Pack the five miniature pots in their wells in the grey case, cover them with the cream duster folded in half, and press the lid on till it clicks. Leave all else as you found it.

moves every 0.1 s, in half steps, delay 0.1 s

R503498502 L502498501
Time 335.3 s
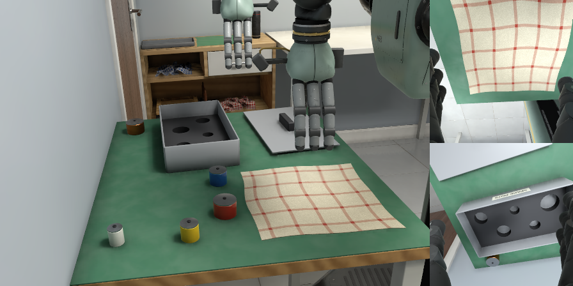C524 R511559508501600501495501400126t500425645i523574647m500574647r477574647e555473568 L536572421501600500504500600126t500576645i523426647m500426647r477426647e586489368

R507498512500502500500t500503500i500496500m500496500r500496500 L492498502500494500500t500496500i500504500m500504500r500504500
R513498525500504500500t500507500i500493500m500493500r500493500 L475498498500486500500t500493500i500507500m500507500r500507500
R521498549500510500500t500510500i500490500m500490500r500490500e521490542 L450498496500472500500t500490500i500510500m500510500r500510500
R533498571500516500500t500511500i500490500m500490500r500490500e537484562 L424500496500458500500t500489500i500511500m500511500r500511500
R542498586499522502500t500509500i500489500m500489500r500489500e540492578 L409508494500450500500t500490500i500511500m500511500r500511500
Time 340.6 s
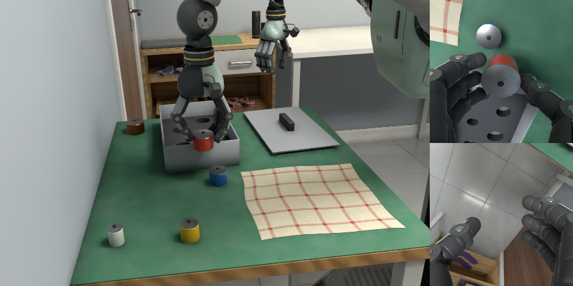C524 R546586582501600500422501437046t500467645i523531646m500531646r477531646e595501634 L489587451499600500404500473041t500529645i523475647m500471647r477475647e542495402

L476498596500436500500i500499500r500499500e467500593
L477498599502434501500e470510595
R504498498 L475498598502436501500e477510599
L476500596500436500500e482512605
L475500598500434500500e488516611
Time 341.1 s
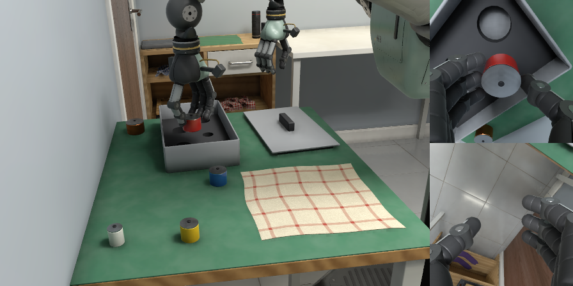C524 R546586582501600500422501437046t500467645i523531646m500531646r477531646e595501634 L480587482500600500442500419041t500530645i523474647m500471647r477474647e533497427

L476506596502436501500t500498500e494522613
L477508592502444501500
L480512580502456501500
L488518556500468500500
L494520532499480502500
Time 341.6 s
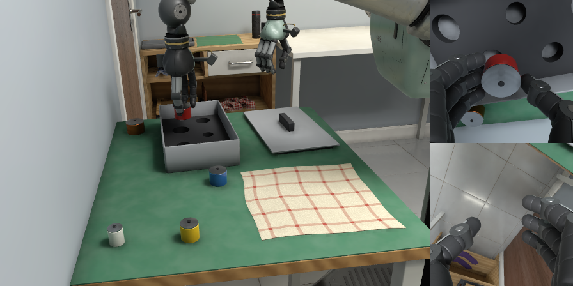C524 R546586583501600500422501437046t500467645i523531646m500531646r477531646e595501634 L474589507500600500490500401041t500530645i523474647m500471647r477474647e532504458

L498512511501492503500
hold
L502498497t500499500m500503500
hold
hold
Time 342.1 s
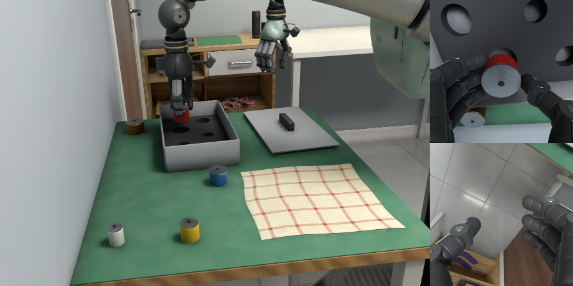C524 R546585582501600500422501437046t500467645i523531646m500531646r477531646e595501634 L473592510499600500496500400041t500530645i523474647m500471647r477474647e532508464

hold
Lm500502499
L503498495
L504498493
hold
hold
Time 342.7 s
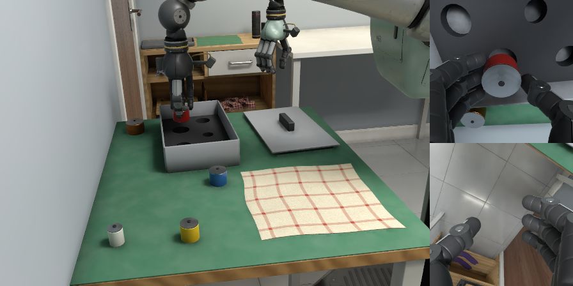C524 R546586582501600500422501437046t500467645i523531646m500531646r477531646e595501634 L473592509499600500496500400041t500530645i523474647m500471647r477474647e532508463

hold
L499512497
L498526496
L498530496
L498526496m500502500
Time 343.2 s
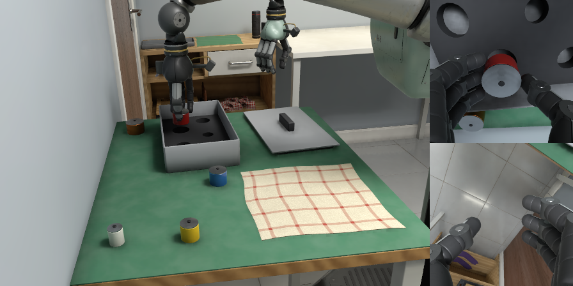C524 R546586582501600500422501437046t500467645i523531646m500531646r477531646e595501634 L472595509499600500496500400041t500530645i523474647m500471647r477474647e532510463

L502520497
L504516498
L504518498t500499500m500501500
L502520497t500501500m500500499
L502512497i500499500m500499500r500499500
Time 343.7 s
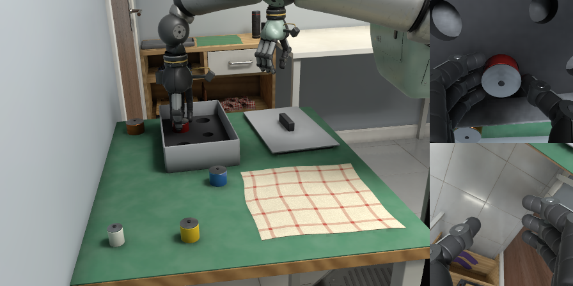C524 R546585582501600500422501437046t500467645i523531646m500531646r477531646e595501634 L472601509499600500495500400041t500530645i523474647m500471647r477474647e531513463

Lt500502500i500498500m500499500r500498500
L504496498t500502500m500498500
L504492498t500504500i500496500m500497500r500496500
L503480495t500503500i500495500r500495500
L503468488t500498500i500499500m500502500r500499500
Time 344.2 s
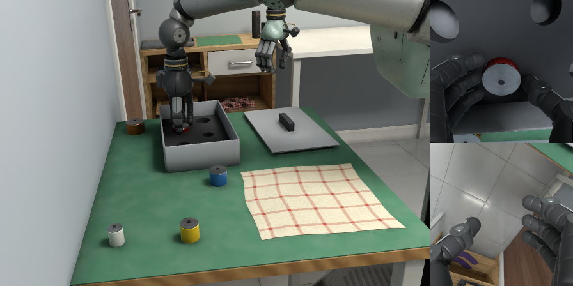C524 R546586582501600500422501437046t500467645i523531646m500531646r477531646e595501634 L472603509499600500495500400045t500532646i523472647m500469647r477472647e530514463

L506458466i500501500r500501500
L508452439
L511458417
L511470402e500464407
L510484395t500499499
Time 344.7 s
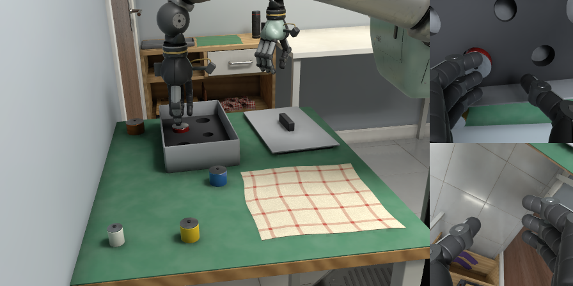C524 R546586582501600500422501437046t500467645i523531646m500531646r477531646e595501634 L473592497499600500496500400043t500531646i523471647m500471647r477471647e530505449

L512492396
L513496394
L511498393
L511498393e519492422
L511498393e523490427
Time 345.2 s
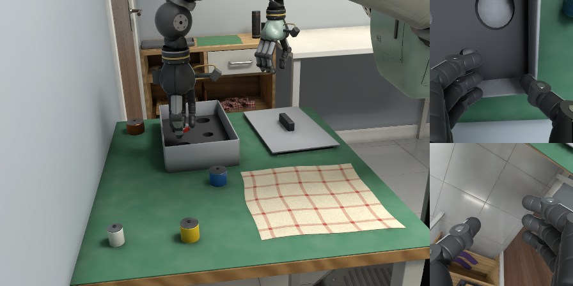C524 R546586582501600500422501437046t500467645i523531646m500531646r477531646e595501634 L476590472499600500496500400041t500530645i523471647m500471647r477471647e532501422

L512498396
L511498398
L510500395
L510498392
L512498396
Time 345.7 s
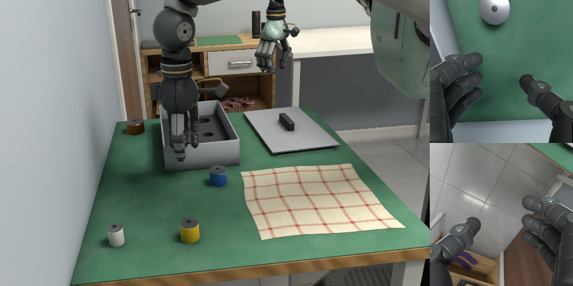C524 R546586582501600500422501437046t500467645i523531646m500531646r477531646e595501634 L479590440499600500496500400041t500530645i523471647m500471647r477471647e540500401

L512500396e531500451
L511502398e531500456
L510506399e529508459
L511516402e524514463
L509524416
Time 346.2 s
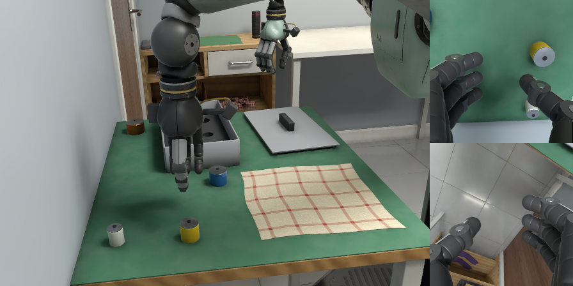C524 R546585582501600500422501437046t500467645i523531646m500531646r477531646e595501634 L481591414499600501495501400041t500530645i523471647m500471647r477471647e550501386

L506526442
L505526470
R502500501 L502516489
hold
hold
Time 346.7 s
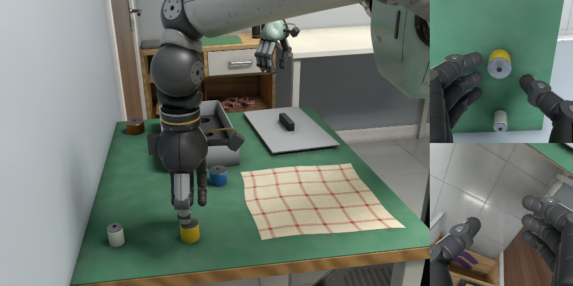C524 R546585582501600500422501437046t500467645i523531646m500531646r477531646e595501634 L483598397500600500495500400041t500530645i523471647m500471647r477471647e553505380

hold
hold
L503498499
L503506499
L503522502
L505532503t500497500i500504500m500504500r500504500
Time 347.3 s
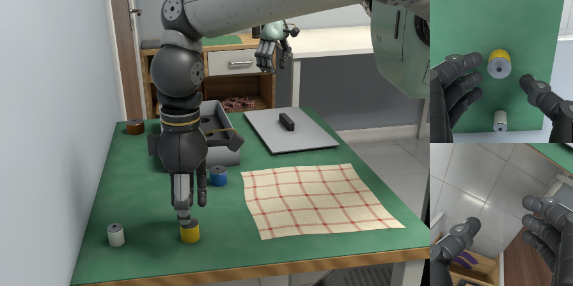C524 R546586582501600500422501437046t500467645i523531646m500531646r477531646e595501634 L483598397500600500496500400041t500530645i523471647m500471647r477471647e553505380

L503534502t500496500i500505500m500505500r500505500
L503524502t500496500i500505500m500505500r500505500
L503510499t500496500i500505500m500505500r500505500
L503500499t500496500m500504500
Lt500496499m500503499
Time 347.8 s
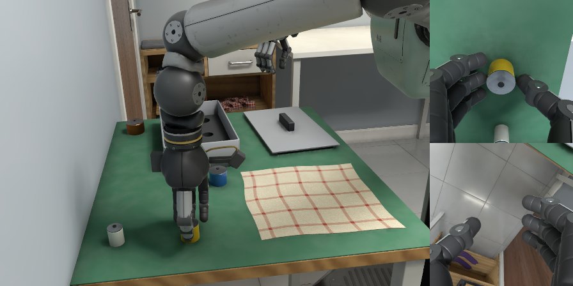C524 R546586582501600500422501437046t500467645i523531646m500531646r477531646e595501634 L483605398500600500496500400033t500526645i523476647m500476647r477476647e552508380

Lt500491498i500505499m500505499r500505499
Lt500486496i500507498m500508498r500507498
L502488501t500488496i500505498r500505498
L501472503t500491497i500504499m500510497r500504499
L500454514t500496499i500501500m500509498r500501500
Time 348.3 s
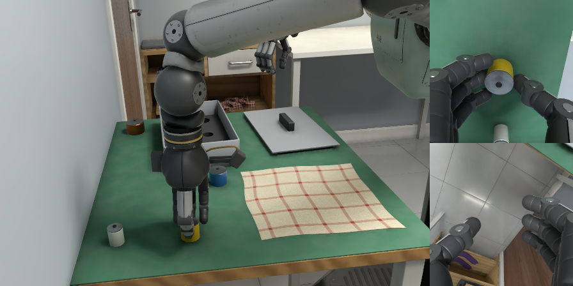C524 R546586582501600500422501437046t500467645i523531646m500531646r477531646e595501634 L483605398500600500496500400027t500520644i523483645m500476647r477483645e552508380

L501436532t500498500i500499501m500508498r500499501
L499432557t500500501i500498501m500507498r500498501
L497444579i500497501r500497501
L494460594t500500501m500506499
L493478600m500505499
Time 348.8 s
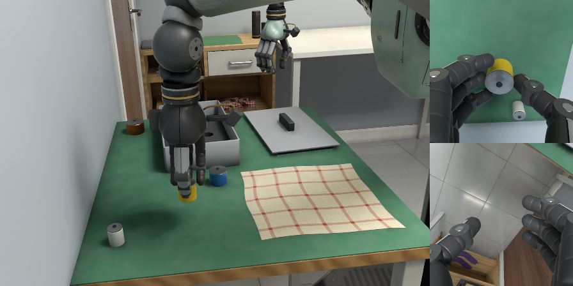C524 R546585582501600500422501437046t500467645i523531646m500531646r477531646e595501634 L482590410499600500496500400028t500522645i523483646m500476647r477483646e551501385

L493490603t500500499i500498500r500498500
L495494604t500499499e466490561
L495496604m500503499e467488567
L495498601e467490569
L493500603t500497499m500504499e468496572
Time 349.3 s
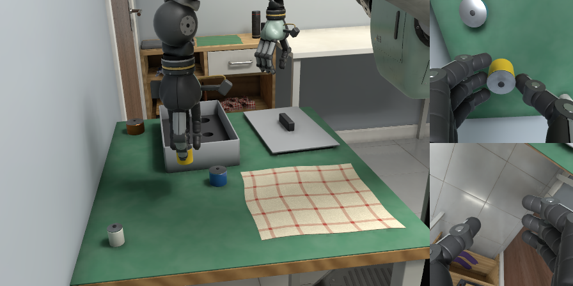C524 R546586582501600500422501437046t500467645i523531646m500531646r477531646e595501634 L480587438500600500496500400029t500524645i523480646m500477647r477480646e542498400

L495500604t500496499i500501500m500505499r500501500e470500576
L495500604
L493502603t500496499
L494506598i500501500
L495510592m500504499
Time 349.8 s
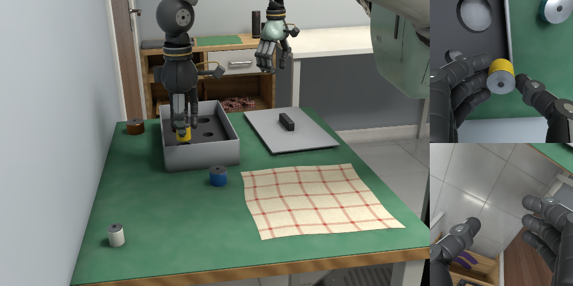C524 R546586582501600500422501437046t500467645i523531646m500531646r477531646e595501634 L477587467499600500496500400028t500524645i523481646m500477647r477481646e534498421

L496516573t500497499
L500520545t500498499
L500516522i500499500
L501508506
hold
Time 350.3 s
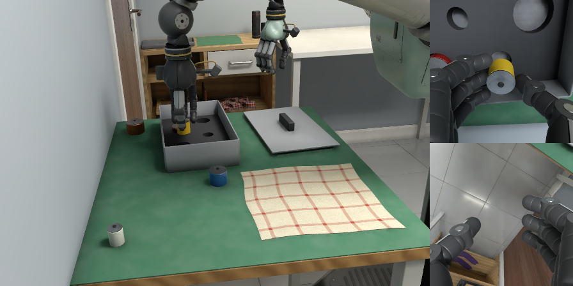C524 R546586583501600500422501437046t500467645i523531646m500531646r477531646e595501634 L476591484499600499496499400028t500524645i523482646m500477647r477481646e530502435

Lt500497499m500505499
Lt500496499i500501500
Lr500501500
hold
L501496498
hold
Lr500499500
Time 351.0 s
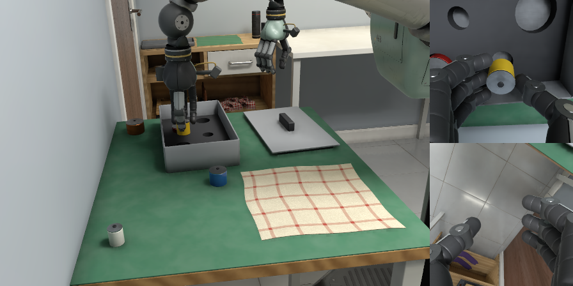C524 R546586582501600500422501437046t500467645i523531646m500531646r477531646e595501634 L476592485499600500496500400028t500523645i523482646m500477647r477482646e530503436

Lt500497500m500504499
Lt500498500
L501502498i500499501
L499514497
L498526496i500499500
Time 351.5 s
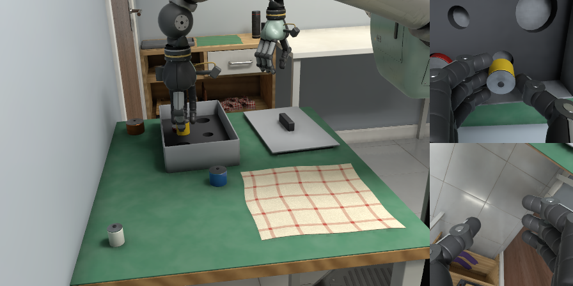C524 R546586582501600500422501437046t500467645i523531646m500531646r477531646e595501634 L475593485499600500496500400028t500524645i523481646m500477647r477481646e530503436

L499530494t500499500m500503499
L500528496r500499501
L502522497
L503518499m500502499r500499500
L501518498t500499500m500501500r500501500e498506506
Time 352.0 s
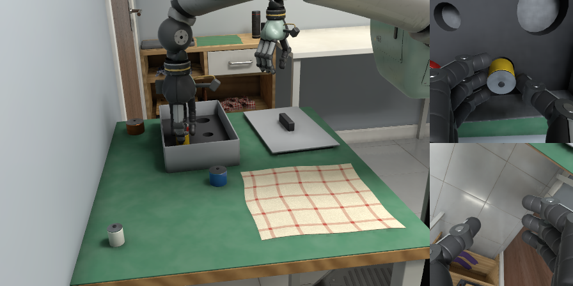C524 R546586582501600500422501437046t500467645i523531646m500531646r477531646e595501634 L475600484499600500496500400029t500524645i523481646m500478647r477480647e529507436

L501520498t500500499m500499500r500501499
Lt500501500i500499500r500500499
Li500498500m500499500r500499500
Lt500502500m500498500r500498500
L502494497t500504500i500496500m500497500r500496500
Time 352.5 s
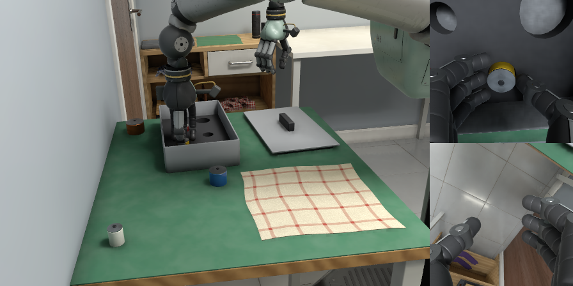C524 R546586582501600500422501437046t500467645i523531646m500531646r477531646e595501634 L475603484499600500496500400031t500525645i523480646m500476647r477480646e528508436

L502482497m500497500r500496500
L502468497500502500500t500502500i500496500r500496500
L502450497500504500500r500497501
L502434497500504500500t500499500m500501500
L501424491500504500500e516456508
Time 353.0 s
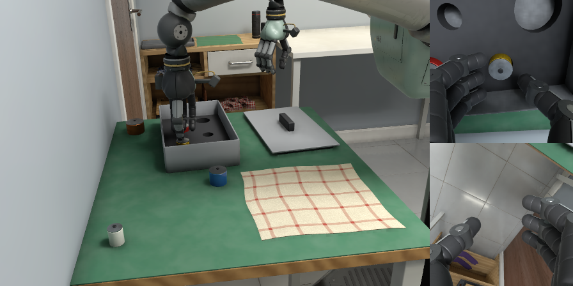C524 R546586582501600500422501437046t500467645i523531646m500531646r477531646e595501634 L475595484499600500494500400037t500528645i523475646m500473647r477476646e529505436

L500430486500504500500e521450509
L499464480500504500500e512472503
L496500481500504500500e501498498
L497510486
hold
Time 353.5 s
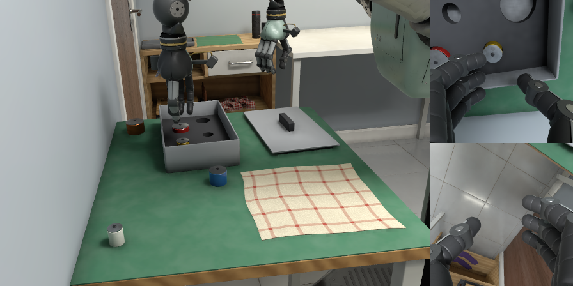C524 R546586582501600500422501437046t500467645i523531646m500531646r477531646e595501634 L474585480499600500490500400035t500527645i523475646m500474647r477475647e533496435

hold
hold
hold
B501501501
B506505511
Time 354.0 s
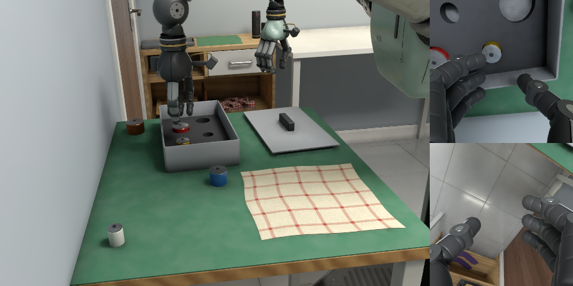C524 R546586582501600500422501437046t500467645i523531646m500531646r477531646e595501634 L474585480499600500490500400035t500527645i523475646m500474647r477475647e533496435

B514512528
B521518542
B523520545
B518516536
B509508519
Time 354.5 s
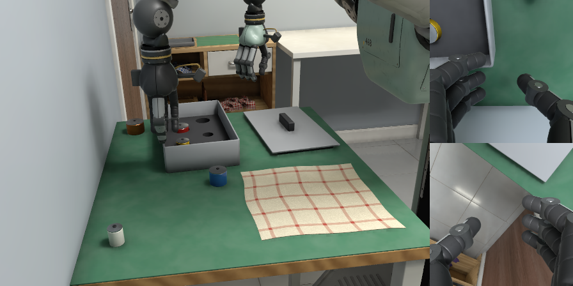C524 R525586562501600501431501428046t500467645i523531646m500531646r477531646e571500622 L467586452500600500503500400035t500527645i523475646m500474647r477475647e532496418

hold
hold
hold
hold
hold
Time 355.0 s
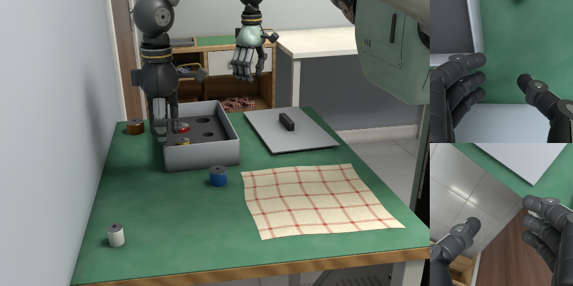C524 R525586561500600500432500427046t500467645i523531646m500531646r477531646e566501619 L468585450499600499504499400035t500527645i523475646m500474647r477475647e533496413

hold
hold
hold
hold
L496496483
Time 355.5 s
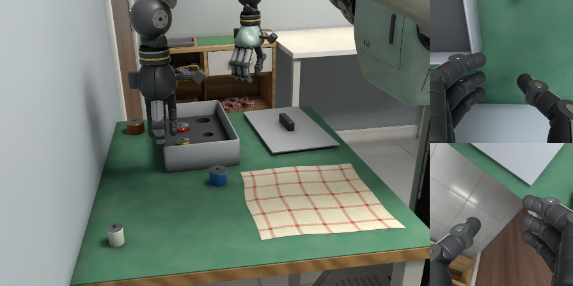C524 R524586560501600500432501426046t500467645i523531646m500531646r477531646e566501618 L467585449499600500504500400035t500527645i523475646m500474647r477475647e532496413

L490492463501500503500
L484490440500500504500
L480492420500500504500
L474494407501500506500
L471498401500500507500
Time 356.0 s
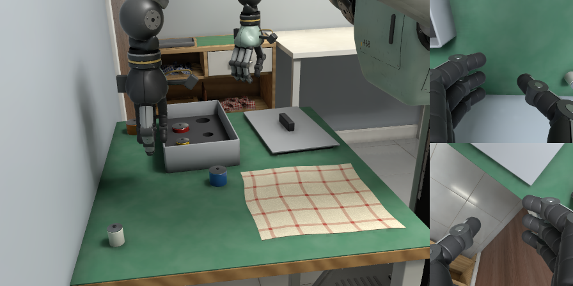C524 R524586560501600500432501426046t500467645i523531646m500531646r477531646e566501618 L463584435496600500504500400035t500527645i523475646m500474647r477475647e534496407

L473500402498500506500
L473504402498500506500
L472512403500500507500
L473524404
L476544418500500504500e488554478
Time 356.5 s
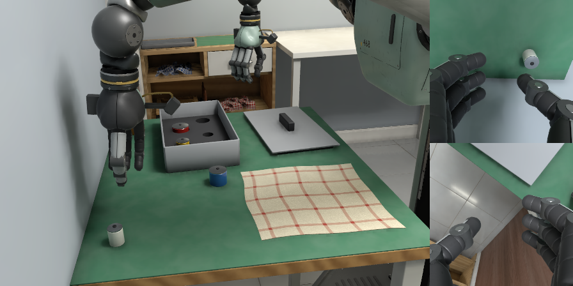C524 R524586560501600500432501426046t500467645i523531646m500531646r477531646e566501618 L454586408491600500504500400035t500527645i523475646m500474647r477475647e535499397

L482556439498500506500e490556475
L493552462498500506500e493546477
L500536486e495536485
L502518497
L502504501
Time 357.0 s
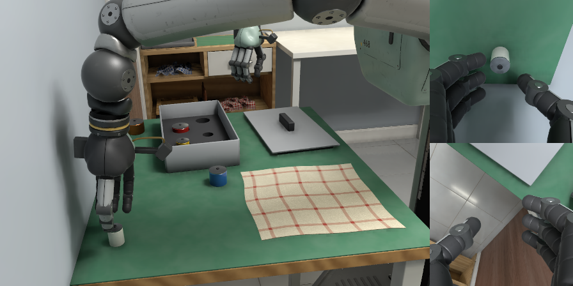C524 R524586560501600500432501426046t500467645i523531646m500531646r477531646e566501618 L451598396487599499504500400035t500527645i523475646m500474647r477475647e534511391

hold
hold
hold
hold
L506512499
L509526501t500497500i500501501m500503500r500502500
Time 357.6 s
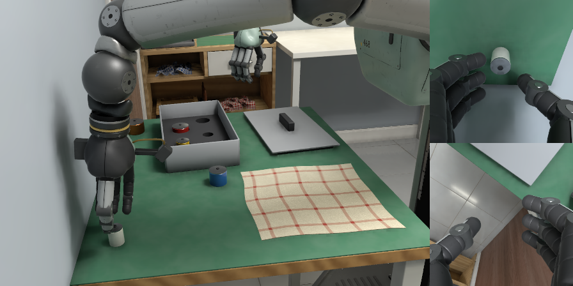C524 R524586560501600500432501426046t500467645i523531646m500531646r477531646e566501618 L451599396487599499504500400035t500527645i523475646m500474647r477475647e534511391

L507532500t500494500i500504501m500506500r500505500
L504528500m500506500r500505500
L503514499t500494500i500506500m500505500r500505500
L503504499t500497499i500502499m500503499r500502499
L503498499t500492498i500505499m500505499r500504499
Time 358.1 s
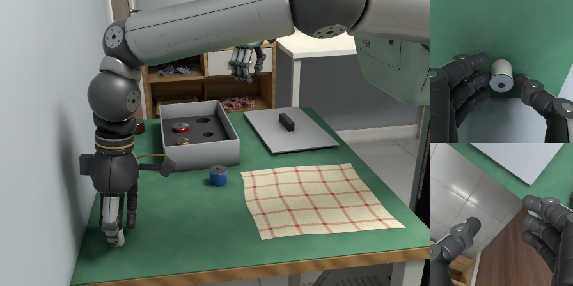C524 R524586560501600500432501426046t500467645i523531646m500531646r477531646e566501618 L452606396487599499504499400025t500522645i523478647m500480647r477479647e534515389

Lt500489496i500505498m500507498r500505498
Lt500491497
L503496499i500503499m500508497
L504482500t500495499m500507498r500501500
L506464506t500497499r500500501
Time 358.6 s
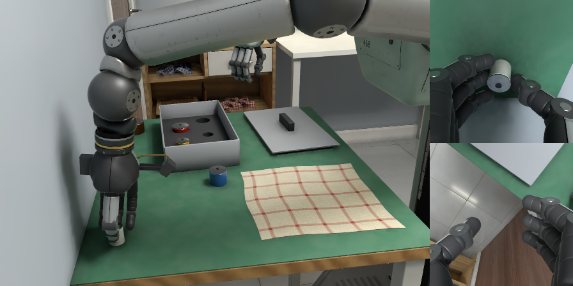C524 R524586560501600500432501426046t500467645i523531646m500531646r477531646e566501618 L452605396487599499504499400021t500518644i523484645m500479647r477485645e534515389

L510442521i500499501
L519430541t500498500m500506499r500499501
L527436562t500499500i500498501
L534452581r500499500
L539470591t500499499m500505498r500498500e503474514
